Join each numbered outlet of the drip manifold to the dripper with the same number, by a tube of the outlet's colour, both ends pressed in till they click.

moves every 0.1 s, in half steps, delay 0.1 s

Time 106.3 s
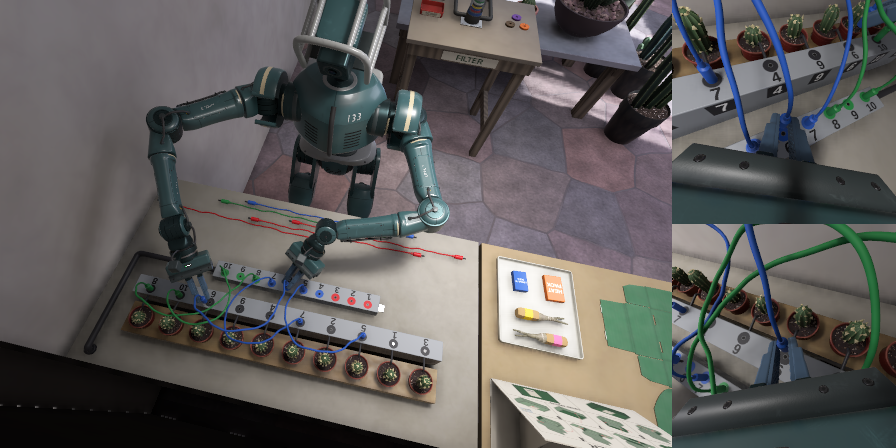C560 R419746330528571435408500461014e388685436 L475756345448571452432499573013e577705380

hold
hold
hold
R503506510 L502508511498500501500
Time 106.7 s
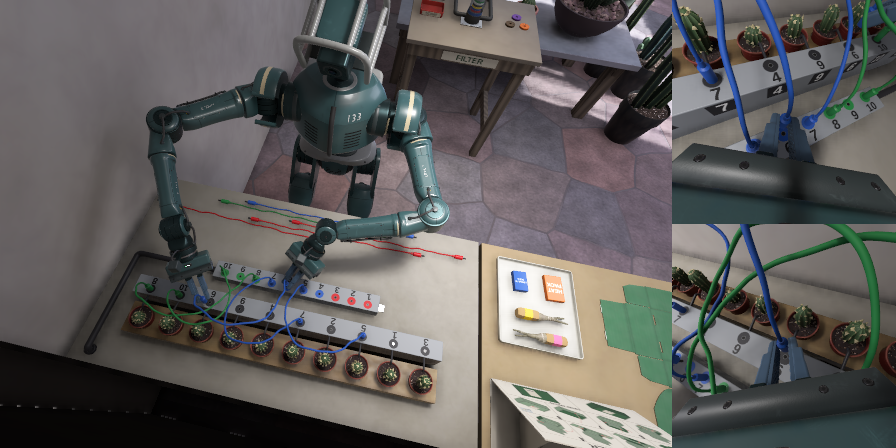C560 R419746330528571435408500461014e388685436 L475756345448571452432499573013e577705380

R506514515501498502500 L501516521497502502500
R504516511 L501520518
R502518503 L500520504
R498520501 L500520500
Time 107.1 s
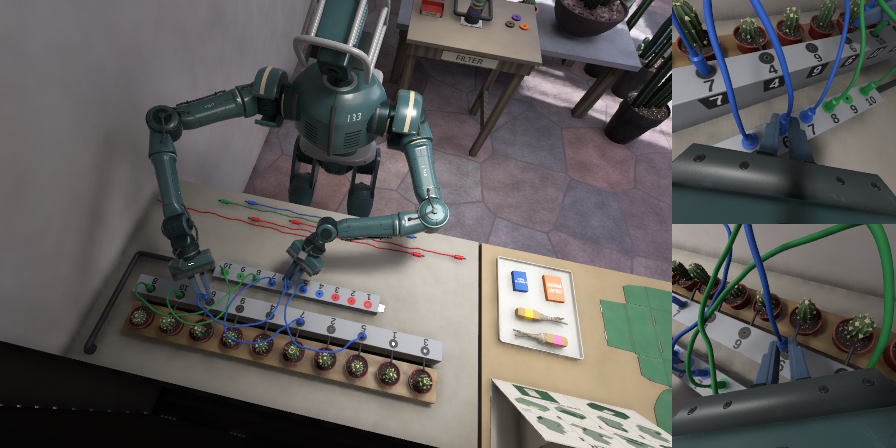C560 R420748332528571435408500460014e388685437 L475759348447570452433500574013e578708381

R500522500 L500520500
R500532500503500501500 L500528500501500497500
R498542501504500502500 L500538500502500496500e489510502
R498554504509500504500 L504548502508500493500e487508501
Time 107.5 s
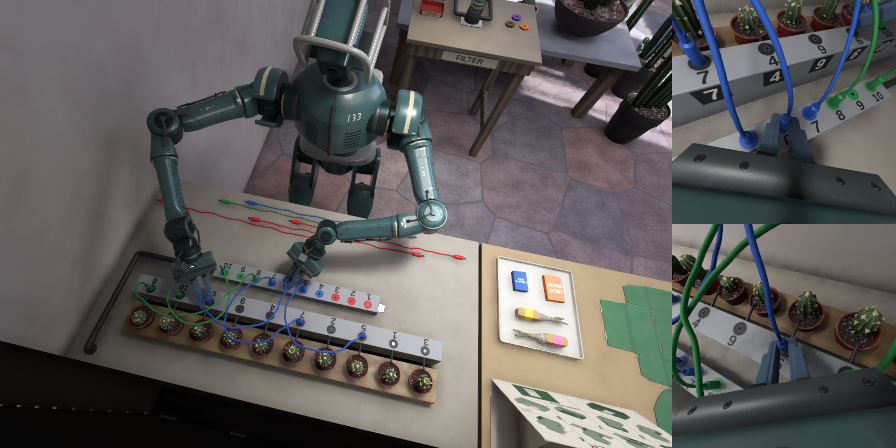C560 R420753332528571435408500460014e388687436 L475763348447570452433500574013e578710381

R496568505512500505500 L504556502510500489500e484510500
R497566506514500504500 L504556502e487510501
hold
R497556506514500504500
